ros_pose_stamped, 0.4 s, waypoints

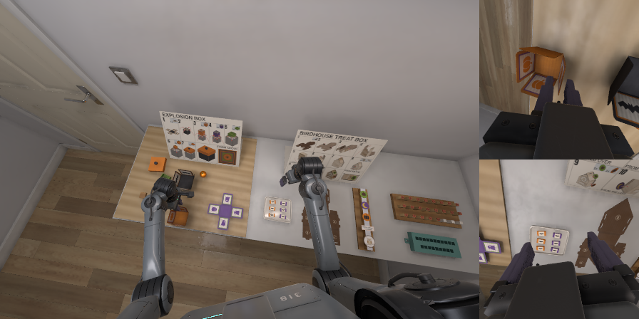R 360 -293 202, 0 0 -100, 0 -100 0, 94. L 371 270 97, -24 9 -97, 91 -32 -25, 22. Base. Camera 215 -11 990, 36 -7 -93, -20 -98 0
right_pose: {position: {x: 0.3595, y: -0.2935, z: 0.2022}, orientation: {x: 1.000, y: 0.000, z: 0.001, w: 0.001}}
right_gripper: {position: 0.0940}
left_pose: {position: {x: 0.3714, y: 0.2699, z: 0.0974}, orientation: {x: -0.809, y: -0.573, z: 0.074, w: 0.105}}
left_gripper: {position: 0.0220}
base: {forward: 0.0000, left: 0.0000, turn_left: 0.000}

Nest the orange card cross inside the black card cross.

right_pose: {position: {x: 0.3586, y: -0.2932, z: 0.2017}, orientation: {x: 1.000, y: 0.000, z: 0.000, w: 0.000}}
left_pose: {position: {x: 0.3731, y: 0.2701, z: 0.0819}, orientation: {x: -0.809, y: -0.571, z: 0.080, w: 0.117}}
base: {forward: -0.0001, left: 0.0000, turn_left: 0.000}
